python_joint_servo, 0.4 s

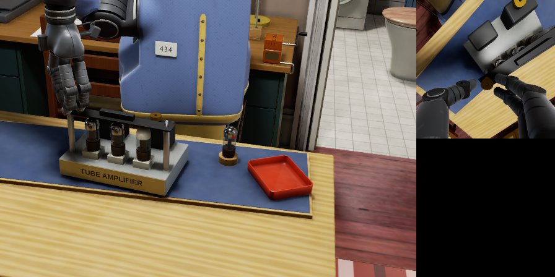R joints 148 40 -125 120 -75 38 126, 616 -241 188, 0 0 -100, 82 57 1, 36, tips 0 -30 176, 15 28 178, -15 29 178. Torso joints 452. Camera 1725 33 725, -87 3 -49, 1 100 5
arm.servo_j([2.577, 0.703, -2.190, 2.089, -1.306, 0.670, 2.205])
arm.gripper.move(0.036)
arm.move_thumb(0.000, -0.030, 0.176)
arm.move_index(0.015, 0.028, 0.178)
arm.move_middle(-0.015, 0.029, 0.178)
torso.move(0.452)

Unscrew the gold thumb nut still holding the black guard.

arm.servo_j([2.569, 0.701, -2.175, 2.078, -1.325, 0.680, 2.332])
arm.move_thumb(0.000, -0.029, 0.176)
arm.move_middle(-0.015, 0.028, 0.178)
